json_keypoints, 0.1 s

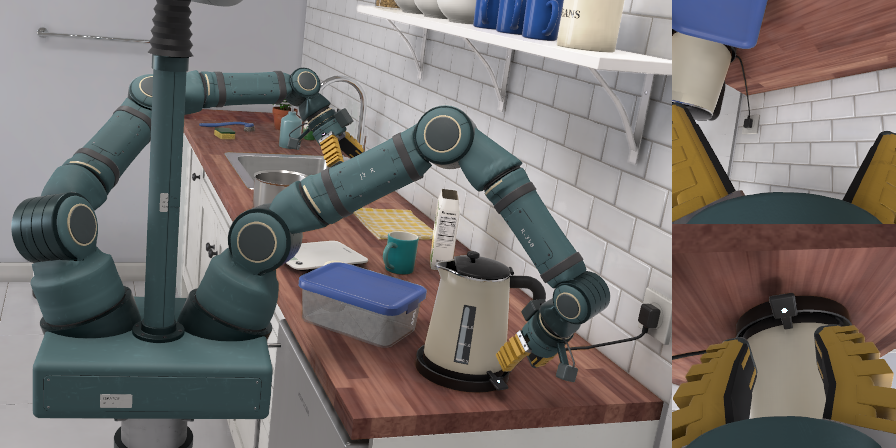R -104 -625 1011, 55 16 -82, -28 96 0, 41. L 407 -389 1229, -32 -57 -76, 86 -51 3, 87. Camera -1371 -18 1624, 94 -19 -28, -17 -98 10
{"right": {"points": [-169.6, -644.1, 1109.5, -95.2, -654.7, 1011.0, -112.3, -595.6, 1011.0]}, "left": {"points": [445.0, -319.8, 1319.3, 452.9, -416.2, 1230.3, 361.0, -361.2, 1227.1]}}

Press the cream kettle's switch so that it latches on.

{"right": {"points": [-183.0, -647.1, 1130.7, -110.7, -679.5, 1027.2, -139.1, -581.6, 1026.8]}, "left": {"points": [445.0, -319.8, 1319.3, 453.0, -416.2, 1230.3, 361.0, -361.2, 1227.1]}}
